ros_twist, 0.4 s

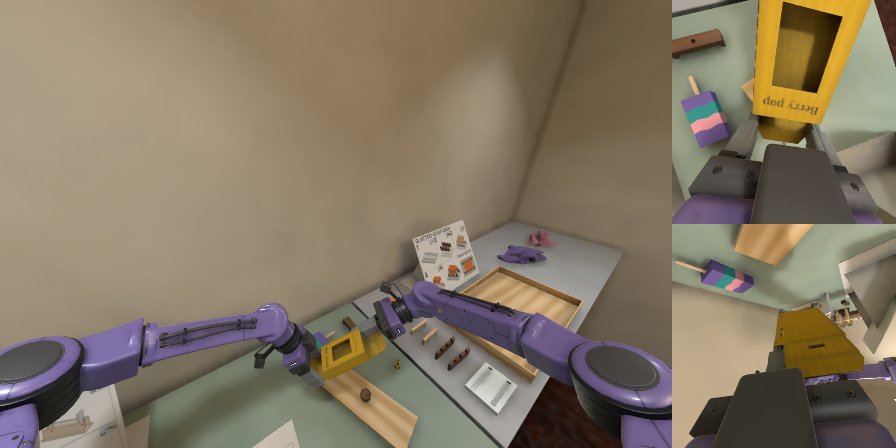R 595 -39 1066, -13 86 -49, -99 -15 0, 1. L 543 67 994, 7 -49 -87, -99 -15 0, 65. Base. Camera 143 4 1586, 92 3 -39, 4 -100 0

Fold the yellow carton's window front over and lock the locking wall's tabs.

right_twist: {linear: {x: 0.000, y: 0.001, z: -0.001}, angular: {x: 0.00, y: 0.00, z: -0.01}}
right_gripper: {position: 0.010}
left_twist: {linear: {x: 0.000, y: 0.000, z: 0.000}, angular: {x: 0.00, y: 0.00, z: 0.00}}
left_gripper: {position: 0.060}
cmd_vel: {linear: {x: 0.000, y: 0.000}, angular: {z: 0.000}}
